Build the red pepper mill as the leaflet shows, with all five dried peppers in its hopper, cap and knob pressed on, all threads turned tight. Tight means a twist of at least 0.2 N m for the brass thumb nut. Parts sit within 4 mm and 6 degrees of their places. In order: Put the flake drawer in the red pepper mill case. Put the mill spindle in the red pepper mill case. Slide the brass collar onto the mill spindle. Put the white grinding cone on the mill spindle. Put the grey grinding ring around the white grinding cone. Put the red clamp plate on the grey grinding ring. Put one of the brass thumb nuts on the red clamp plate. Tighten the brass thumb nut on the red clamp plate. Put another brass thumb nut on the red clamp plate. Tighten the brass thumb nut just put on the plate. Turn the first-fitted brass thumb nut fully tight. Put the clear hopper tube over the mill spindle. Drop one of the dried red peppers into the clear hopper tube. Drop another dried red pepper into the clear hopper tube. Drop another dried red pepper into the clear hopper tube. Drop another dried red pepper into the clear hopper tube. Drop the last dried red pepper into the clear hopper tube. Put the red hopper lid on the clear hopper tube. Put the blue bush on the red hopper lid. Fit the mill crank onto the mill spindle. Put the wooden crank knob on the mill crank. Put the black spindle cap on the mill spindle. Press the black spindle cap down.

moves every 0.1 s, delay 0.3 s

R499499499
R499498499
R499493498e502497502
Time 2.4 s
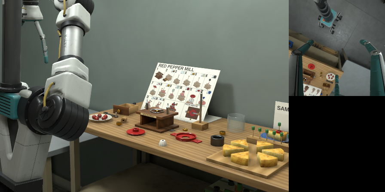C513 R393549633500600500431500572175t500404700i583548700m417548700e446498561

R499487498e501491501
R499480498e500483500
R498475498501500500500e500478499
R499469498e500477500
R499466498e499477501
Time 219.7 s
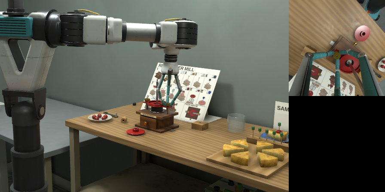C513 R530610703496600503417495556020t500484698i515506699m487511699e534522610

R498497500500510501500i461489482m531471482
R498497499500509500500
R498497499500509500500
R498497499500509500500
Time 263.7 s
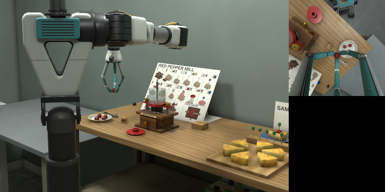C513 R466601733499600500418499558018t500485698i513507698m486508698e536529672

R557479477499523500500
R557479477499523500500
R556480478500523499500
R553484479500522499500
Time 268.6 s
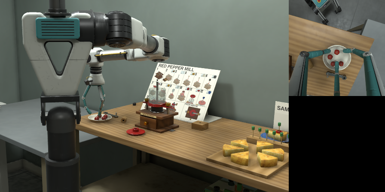C513 R441631735500600500446500584050t500469699i527515699m473516699e516544682

hold
R499506499t500505500i496498500m504498500
R499513499i492496500m508495500
R499517498t500505500i497498500m504498500
R499516498t500505500i497498500m504498500
R499513498t500501500i501500500m500500501
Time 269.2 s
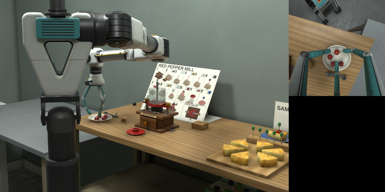C513 R441631735500600500446500584048t500470699i526515699m473515699e515544682

R499508499t500503499i494497499m506496499
R499504499t500502500i499500500m501499500
Rt500502500i498499500m503498499
Rt500506499i494497499m507496498
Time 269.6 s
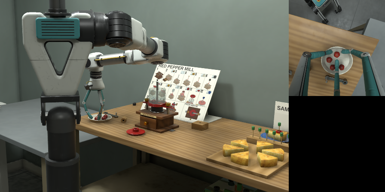C513 R441637735500600500446500584035t500476699i521512699m479512699e514547682

Rt500510497i488493496m513493496
Rt500499501i501500501m498502501
Ri505502502m493504502
Rt500495502i506503502m492504502
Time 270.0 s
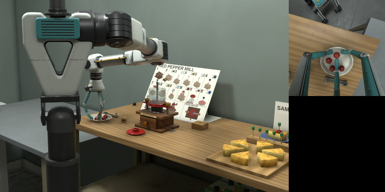C513 R441638735500600500446500584027t500479699i518511699m484509698e514547681

Ri503502501m497502501
Rt500506500i496498500m506497500
Ri494496500m510494500
Rt500506500i496497500m505497500
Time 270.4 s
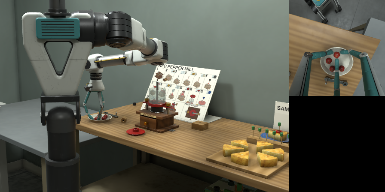C513 R441638735500600500446500584030t500478700i518510699m481511699e514547681

Rt500501500i500499500m504497500
Rt500505498i495497498m504498498
Rt500509497i489494496m510494496
Rt500513495i484492494m514492494
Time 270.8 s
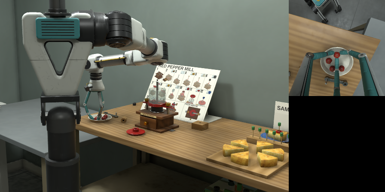C513 R441638735500600500446500584021t500483700i515509700m486508700e514547681

Ri485491494
R500492499t500511497
R502481498t500510497
R510468497e515483498
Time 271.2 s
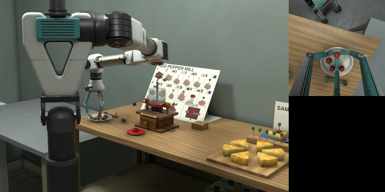C513 R441638735500600500446500584018t500485699i514509699m488507699e514547681

R524459494e527477493
R537454492
R544452490
R547452489
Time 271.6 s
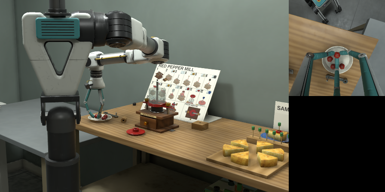C513 R442634735500600500446500584018t500485699i514509699m488507699e516545681

R547452489
R547453489
R547452489
R548452489
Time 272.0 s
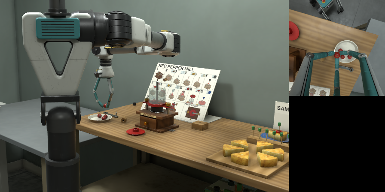C513 R456619732500600500446499584018t500485699i514509699m488507699e529537676

R547452489
R547452489
R547452489e528478471
R548453489
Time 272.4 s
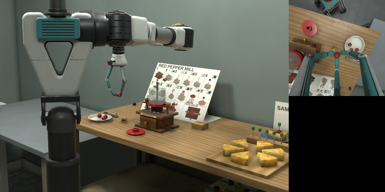C513 R472603729500600500446499584018t500485699i514509699m488507699e541529668

R547453489
R547453489t500510497i487490495m514493495
R547452489
R548454489
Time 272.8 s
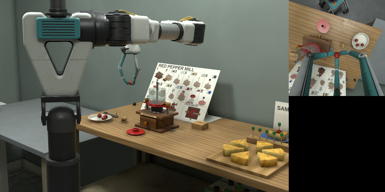C513 R488588726499600500446499584018t500485699i514509699m488507699e551522658

R550457488
R548476489
R540506490
R528534493
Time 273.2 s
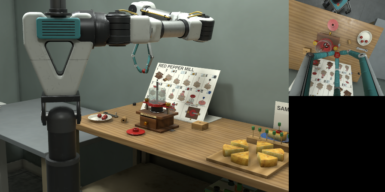C513 R504573723499600500446500584018t500485699i514508699m488508699e557518649

R515553496
R505555498
R500549498
R499536498
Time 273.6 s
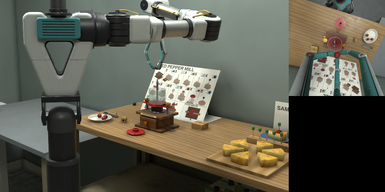C513 R519571720499600500446500584018t500485699i514508699m488508699e562518641

R499524498
R499513498
R499507498
hold
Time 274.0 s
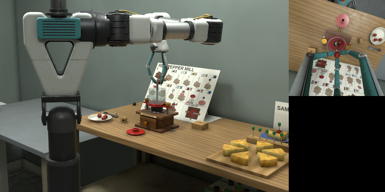C513 R520588719500600499446500584018t500485699i514508699m488508699e563521638

hold
R499499499
Ri486492494
hold
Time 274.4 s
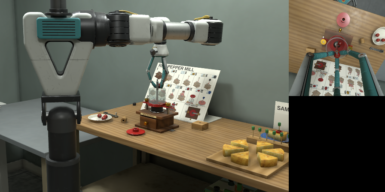C513 R520592719500600500446500584018t500485699i514508699m488508699e563521638

hold
Rt500505499i493495498m507496498
R499497499t500499500i500500501m501500500
Ri501500500m499500500
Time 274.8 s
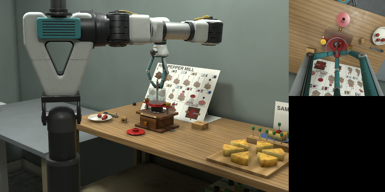C513 R520592719500600500446500584018t500485699i514509699m488508699e563521638

R499496499t500499500i501501500m499501500
Rt500498500i501501500m498501500
R499495498t500497500i502501500m498501500
R499486498t500491500i507504500m492504500
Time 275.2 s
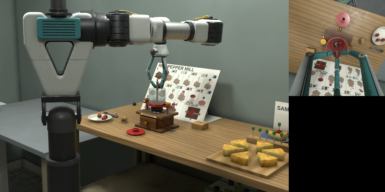C513 R520592720500600500446500584021t500483699i516509700m487508700e563521638

R497474499t500487500i511506500m488507500
R491459500500502500500t500490500i509505500m489506500
R481453503500505500500t500495500
R466469507500511500500
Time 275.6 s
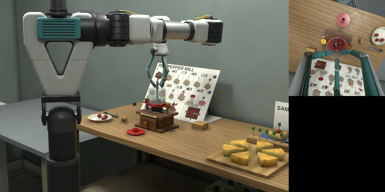C513 R520590719500600500446500584033t500477699i520512700m482511700e563521638

R452494510500515500500m499500500e485498530
R445518512500517500500
R443532513500518500500
R444538512500518500500
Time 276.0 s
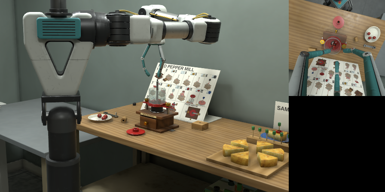C513 R513578721500600500453500588050t500469699i527516700m473516700e561520642

R445541511500517500500
R445541511501517500500
R445542511501517500500
R444541512501517500500e469518531
